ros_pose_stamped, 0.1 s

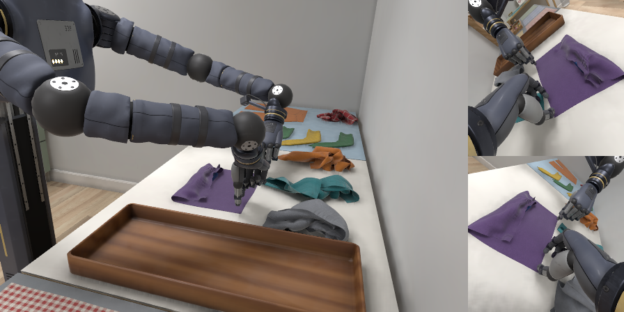R 602 -29 33, -7 2 -100, -3 100 2, 16, tips 15 25 124, 15 68 126, 6 43 75, -10 40 66, -22 39 59. L 603 165 34, -7 -4 -100, 3 100 -4, 14, tips 15 -26 124, 15 -66 125, 6 -44 74, -10 -40 65, -21 -39 59. Base. Camera 781 -744 401, -25 91 -34, 96 28 4
right_pose: {position: {x: 0.6020, y: -0.0288, z: 0.0333}, orientation: {x: 0.016, y: -0.999, z: -0.009, w: 0.036}}
right_gripper: {position: 0.0160}
right_thumb: {thumb_x: 0.0148, thumb_y: 0.0249, thumb_z: 0.1241}
right_index: {index_x: 0.0155, index_y: 0.0683, index_z: 0.1255}
right_middle: {middle_x: 0.0058, middle_y: 0.0434, middle_z: 0.0748}
right_ring: {ring_x: -0.0101, ring_y: 0.0399, ring_z: 0.0660}
right_little: {little_x: -0.0215, little_y: 0.0395, little_z: 0.0590}
left_pose: {position: {x: 0.6026, y: 0.1649, z: 0.0336}, orientation: {x: -0.015, y: -0.999, z: 0.018, w: 0.033}}
left_gripper: {position: 0.0140}
left_thumb: {thumb_x: 0.0151, thumb_y: -0.0257, thumb_z: 0.1238}
left_index: {index_x: 0.0155, index_y: -0.0659, index_z: 0.1246}
left_middle: {middle_x: 0.0063, middle_y: -0.0435, middle_z: 0.0735}
left_ring: {ring_x: -0.0099, ring_y: -0.0400, ring_z: 0.0653}
left_little: {little_x: -0.0214, little_y: -0.0393, little_z: 0.0588}
base: {forward: 0.0000, left: 0.0000, turn_left: 0.000}

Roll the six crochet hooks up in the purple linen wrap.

right_pose: {position: {x: 0.6024, y: -0.0280, z: 0.0328}, orientation: {x: 0.016, y: -0.999, z: -0.009, w: 0.035}}
right_gripper: {position: 0.0161}
right_thumb: {thumb_x: 0.0149, thumb_y: 0.0247, thumb_z: 0.1242}
right_index: {index_x: 0.0153, index_y: 0.0686, index_z: 0.1255}
right_middle: {middle_x: 0.0057, middle_y: 0.0433, middle_z: 0.0748}
right_little: {little_x: -0.0212, little_y: 0.0393, little_z: 0.0584}
left_pose: {position: {x: 0.6024, y: 0.1650, z: 0.0331}, orientation: {x: -0.015, y: -0.999, z: 0.018, w: 0.035}}
left_gripper: {position: 0.0170}
left_thumb: {thumb_x: 0.0152, thumb_y: -0.0244, thumb_z: 0.1248}
left_index: {index_x: 0.0154, index_y: -0.0697, index_z: 0.1256}
left_middle: {middle_x: 0.0062, middle_y: -0.0433, middle_z: 0.0738}
left_ring: {ring_x: -0.0100, ring_y: -0.0400, ring_z: 0.0663}
left_little: {little_x: -0.0214, little_y: -0.0390, little_z: 0.0597}
